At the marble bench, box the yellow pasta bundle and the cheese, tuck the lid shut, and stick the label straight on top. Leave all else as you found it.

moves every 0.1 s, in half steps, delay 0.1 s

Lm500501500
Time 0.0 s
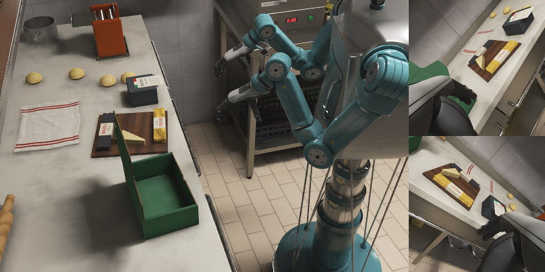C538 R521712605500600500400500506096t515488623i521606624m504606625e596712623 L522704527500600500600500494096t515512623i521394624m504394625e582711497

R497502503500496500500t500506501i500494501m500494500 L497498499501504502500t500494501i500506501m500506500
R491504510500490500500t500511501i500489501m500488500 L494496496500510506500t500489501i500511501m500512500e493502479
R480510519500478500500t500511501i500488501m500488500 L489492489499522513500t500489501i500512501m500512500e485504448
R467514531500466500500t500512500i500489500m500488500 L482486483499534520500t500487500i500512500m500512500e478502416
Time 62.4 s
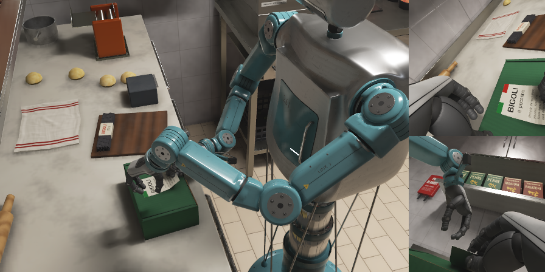C538 R471722484444540427451414490000t516541623i522551624m505552624e531706588 L458711459511599510596491474030t515476624i521431626m504430626e538684420

R500504500 L501510523501500502500
R500506500 L502520542502500504500
R502506499t502513495i497489495 L503528559502500504500
R503504501 L503532570502500504500
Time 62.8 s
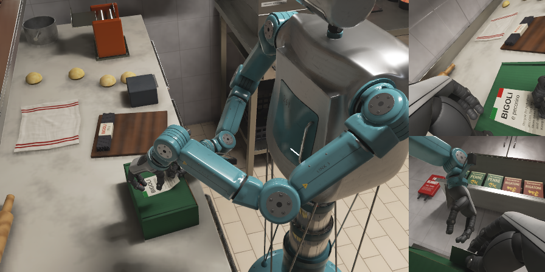C538 R471723484444540427451414490000t516541623i521551624m505552624e531706587 L458714466510599510596493474030t515476624i521431626m504430626e538687424

R501504502 L503530570500500506500e501512530
L505530554e501504513
L505526533e502504504
R500500500 L502526516501500502500e505508502
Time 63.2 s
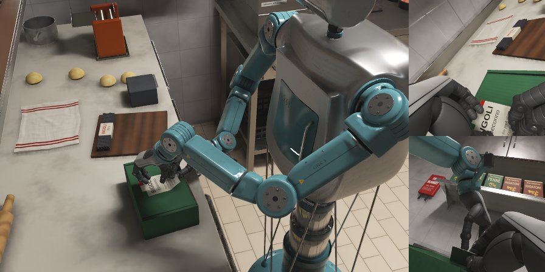C538 R471724484444540427451414490000t516541623i519551624m505553624e531706587 L459720478507599510596496474030t515476624i521431626m504430626e538688428

L502526506
L504522500
L504520498501500502500
L503518497502498506500
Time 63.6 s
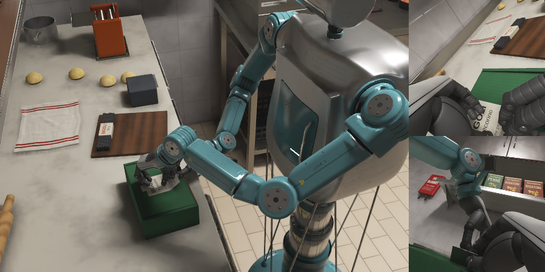C538 R471724484444540427451414490000t516541623i519551624m505553624e531706587 L459724479505599511597498474030t515476624i521431626m504431625e540690428

L505516496503498507500
L507514497504498509500
L507514497503498507500
L506512498502498504500
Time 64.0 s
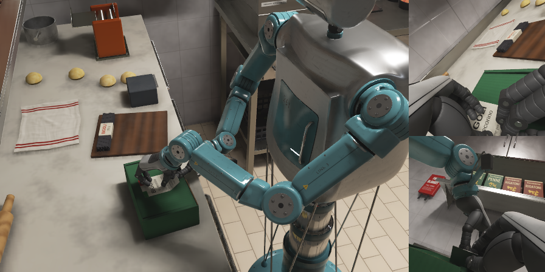C538 R471724484444540427451414490000t515541623i519551624m505552624e531706587 L459724479496599514597507475029t515475624i521431626m504431625e543693426

Lm500499501
L501512497500500500500
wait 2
Rt501507498i501494498m500498499 Lt501502501
Rt501500500i500499500m500499500
Rt500499500i500501500m500501500 Lt501503501
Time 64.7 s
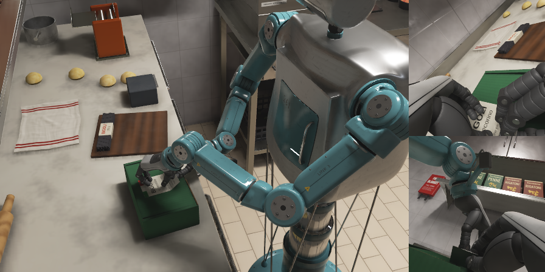C538 R471724484444540427451414490000t515540623i519551624m505552624e531706587 L459724479496599514597507475029t515475624i521431626m504431626e544693426

R503500501
R503502503
R505502502 L502514499m499499500
R505502502
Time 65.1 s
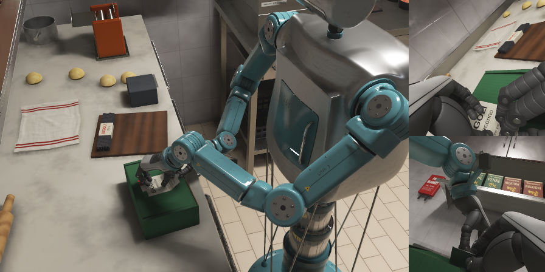C538 R472723484444540427451414490000t515539623i519553624m505553624e531706588 L459724479496599514597507475029t515475624i521431626m504431626e543693426

R508502503 Lt500504501
R508502503
R508502503t502501499
R508502503t502502499 Lt500504500m501500500
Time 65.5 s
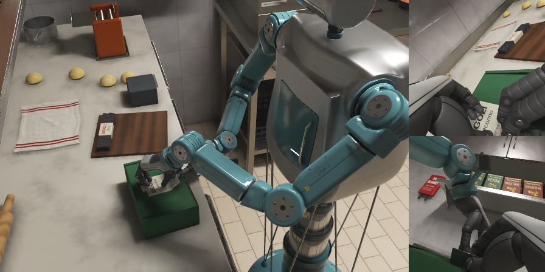C538 R472723484444540427451414490000t514539623i519553624m505554624e531706588 L459724479496599514597507475030t515475625i521431626m503430626e543693426

R510502504i499499499
R513502505
R513502505
R515500505t503502499i500498500
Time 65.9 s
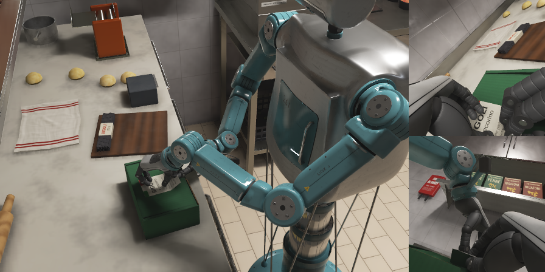C538 R473723485444540427451414490000t514540623i518553624m505554625e532706588 L459724479496599514597507475031t516476624i521431626m504431625e543693426

R518500506
R520498507m500499499 Lt498502501
R520498507i501498499 Li500501500m500501500
R518498506t504503499 Lt498494499i500504499m500502499
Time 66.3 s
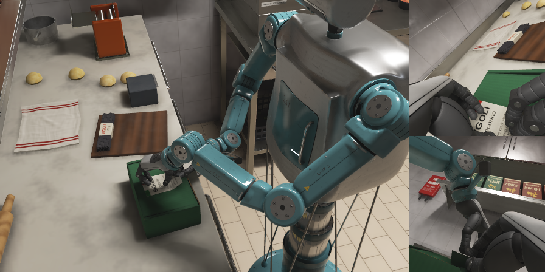C538 R476723486444540427451414490000t514538623i518552624m505553624e533706590 L459724479497599514597507475034t518480625i521431626m504431625e543693426

Rm500499500 Lt497496500i501500500m499500500
Lt496495499i500499500m500499500
Rt505504498
Rt505505498 Lt495496499
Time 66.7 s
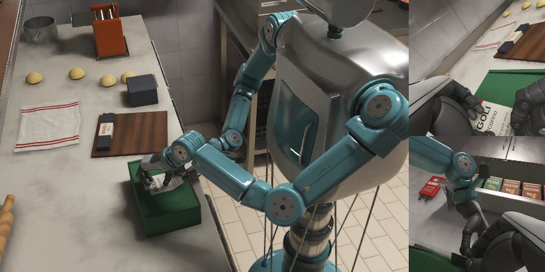C538 R477723486444540427451414490000t514538623i519551623m505553624e534706590 L459724479497599514597507475031t517477624i521431625m504431625e543693426

Ri500499500 Lt496496500
R504498500501500497500i500499500 Lt496497500
R503498501501500493500i500499500 L500516496t496497500
R502498499504500488500t504505499i500500499 L498518494
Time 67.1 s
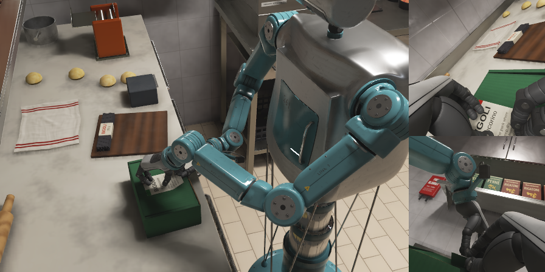C538 R477723486445542428449415490000t516539623i519552624m505554624e534706590 L460724479497599514597507475030t516476624i521431625m504431625e543693426

R500498500507500484500e502494510
R500498500506498482500t504505499 L498520494t496497500
R497498499505498481500
R499498498507500480500i500499500
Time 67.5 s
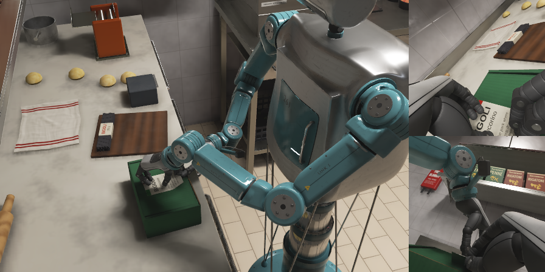C538 R477723486451550429440422486000t517540623i519552623m505555625e534705592 L459724479497599514597507475030t515476625i521431625m504431625e543693427

R499496498507500480500t502504499
R497496499505500481500
R497498499504500483500m500496498
R497500499505500487500t501502499
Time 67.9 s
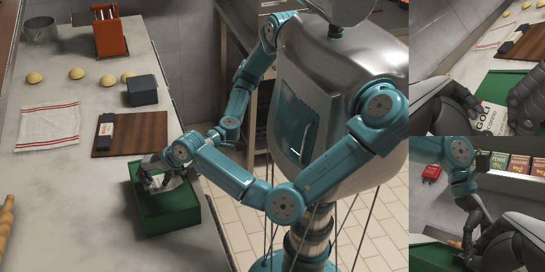C538 R477722486457559432430431483000t518542623i519552624m505553624e532704593 L460724479497599514597507475029t515475625i521431625m504431625e543693427

Rt498499500i500501501m500501500
Rt497496501i501503501m500504501
Rt498496501i501503501
Ri502503501m500503501
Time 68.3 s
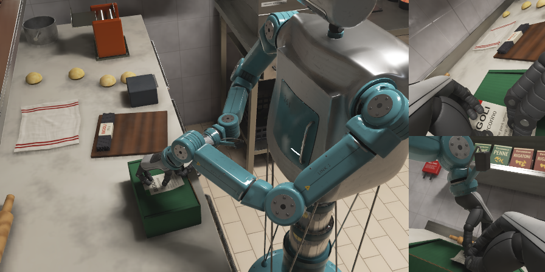C538 R477722486459561432428433482001t516539624i520555625m504555624e531703593 L460724479497599514597507475029t515475625i521431625m504431625e543693427

Ri501501501
hold
R496502500
R495504498
hold
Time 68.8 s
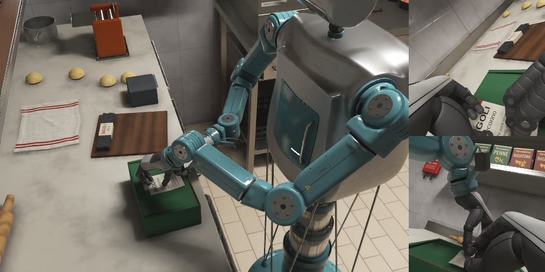C538 R477722486459561432428433482004t516537624i521556626m504556625e531703593 L460724479497599514597507475029t515475625i521431625m504431625e543693427

R496502500
Lt496498499
hold
hold
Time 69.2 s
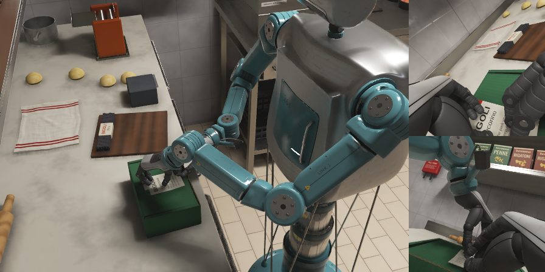C538 R477723486459561432428433482004t516537624i521556626m504556625e531703593 L460724479497599514597507475029t515475624i521431625m504431625e543693427

R499494503 L498516494499500498500
R499486509 L496510495497502493500t497498500
R497474523501500497500 L492498497495504487500
R493464540503500497500 L492484501494506481500e463460511
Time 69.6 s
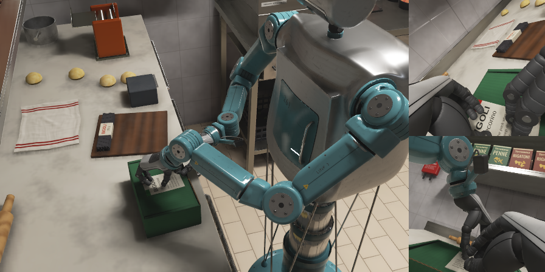C538 R477720488460562433427433482004t516537624i521556626m504556625e530701596 L459724479502599512597501474027t512474624i521431625m505432624e541691428

R485460554507500495500 L508478508495504483500t502501500m499499501e471462497
R475462565510502494500 L533480517499502492500e492486486
R470466569512502493500 L545492516t502502500
R468468565510502494500 L542502513501500502500
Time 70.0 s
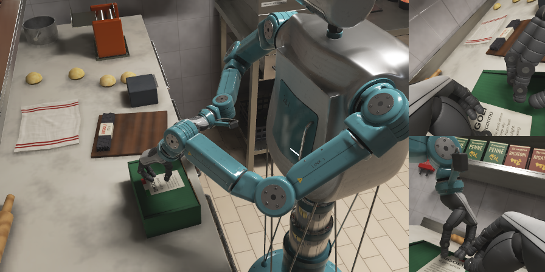C538 R471711503462569438424439478004t516537624i521556626m504556625e525688608 L465720482509599510596494472029t514475624i521431625m504431625e539688426

R476474551508502494500 L529512507501500502500
R482482535505502496500 L514522503
R491492519 L506524500
R497498508502500499500 L504524498501500502500
